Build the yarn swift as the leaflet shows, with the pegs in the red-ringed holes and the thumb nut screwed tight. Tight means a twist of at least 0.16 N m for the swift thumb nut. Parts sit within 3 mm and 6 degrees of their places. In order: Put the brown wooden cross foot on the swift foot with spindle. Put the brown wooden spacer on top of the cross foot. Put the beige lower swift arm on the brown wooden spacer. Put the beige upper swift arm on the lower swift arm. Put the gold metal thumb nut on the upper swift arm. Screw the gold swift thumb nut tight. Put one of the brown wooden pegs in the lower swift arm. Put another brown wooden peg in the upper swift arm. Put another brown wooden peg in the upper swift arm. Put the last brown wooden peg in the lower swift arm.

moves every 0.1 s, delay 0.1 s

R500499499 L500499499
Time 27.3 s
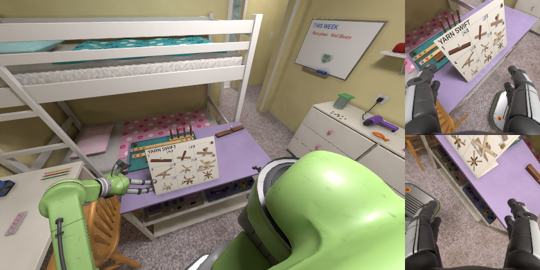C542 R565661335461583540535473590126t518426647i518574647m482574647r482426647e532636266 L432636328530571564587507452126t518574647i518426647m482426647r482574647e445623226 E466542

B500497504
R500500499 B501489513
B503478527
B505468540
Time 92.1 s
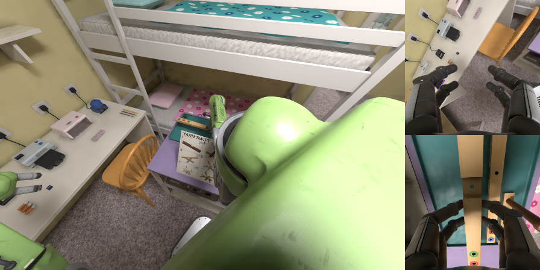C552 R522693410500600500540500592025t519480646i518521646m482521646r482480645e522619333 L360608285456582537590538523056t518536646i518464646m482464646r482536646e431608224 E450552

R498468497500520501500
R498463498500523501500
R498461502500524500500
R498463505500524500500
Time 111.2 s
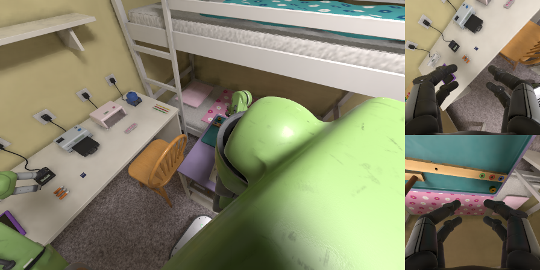C552 R555663414510587549402500520041t518471646i518529646m482529646r482471646e531631312 L360608285456582537590538523056t518536646i518464646m482464646r482536646e431608225 E450552

R514519499489470485500
R514522498487471488500
R514524497485472490500
R514524497484472492500
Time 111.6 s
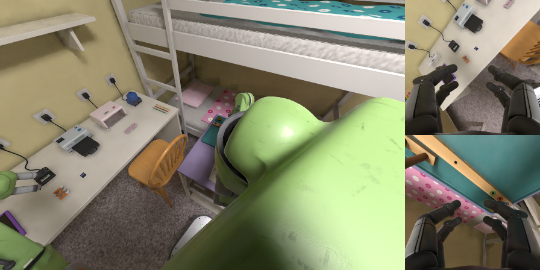C552 R560672414509593537405519475041t518471646i518529646m482529646r482471646e535629319 L360608285456582537590538523056t518536646i518464646m482464646r482536646e431608225 E450552

R513525497484471494500
R513526496484471497500
R513526496484473499500
R512524496486475500500
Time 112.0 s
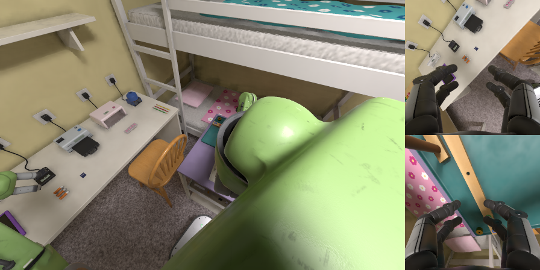C552 R566684412504599516426514434041t518471646i518529646m482529646r482471646e540623330 L360608285456582537590538523056t518536646i518464646m482464646r482536646e431608224 E450552

R510521497488479501500
R507515497492485501500
R505509498496491501500
R502504497498496500500
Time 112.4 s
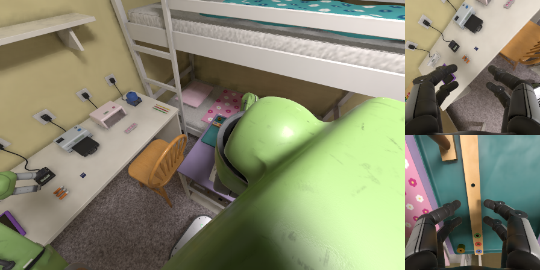C552 R569692411500600502446502416041t518471646i518529646m482529646r482471646e544618338 L360608285456582537590538523056t518536646i518464646m482464646r482536646e431608224 E450552

R501500498
hold
hold
hold
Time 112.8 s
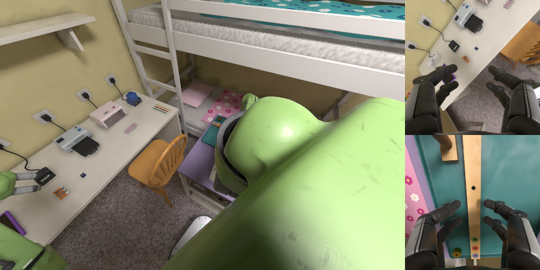C552 R570694411500600500449500414041t518471646i518529646m482529646r482471646e544616339 L360608285456582537590538523056t518536646i518464646m482464646r482536646e431608224 E450552

hold
hold
R499498499
R499499499
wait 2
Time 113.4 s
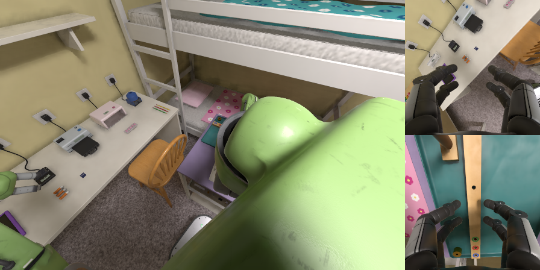C552 R570694411500600500449500414041t518471646i518529646m482529646r482471646e544616339 L360608285456582537590538523056t518536646i518464646m482464646r482536646e431608224 E450552

hold
R498502499500499500500
R496507499
R495512498
R495515498
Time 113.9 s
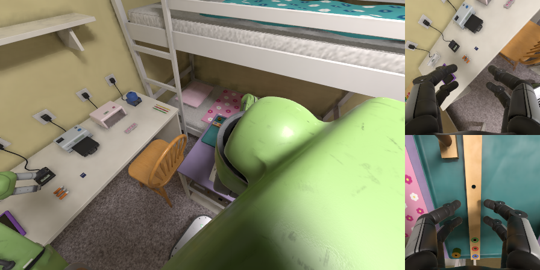C552 R569696411500600500449500414041t518471646i518529646m482529646r482471646e544617340 L360608285456582537590538523056t518536646i518464646m482464646r482536646e431608224 E450552

R496516499
R498514499501499501500
R500511498
R500508498501500500500
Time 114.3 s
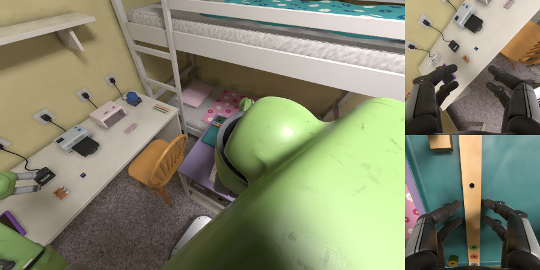C552 R567702411500600500450499414041t518471646i518529646m482529646r482471646e544616341 L360608285456582537590538523056t518536646i518464646m482464646r482536646e431608224 E450552

R500503499
hold
hold
hold
Rt500505500i500495500m500495500r500505500
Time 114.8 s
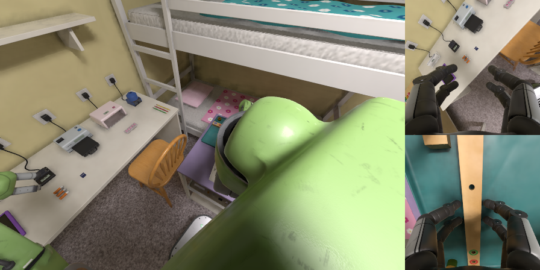C552 R567705411500600500450500413041t518471646i518529646m482529646r482471646e544616342 L360608285456582537590538523056t518536646i518464646m482464646r482536646e431608224 E450552

Ri500490500m500490500r500510500
Rt500505500i500496500m500495500
Rt500505500i500496500m500496500r500504500
Rt500501500i500499500m500499500r500501500
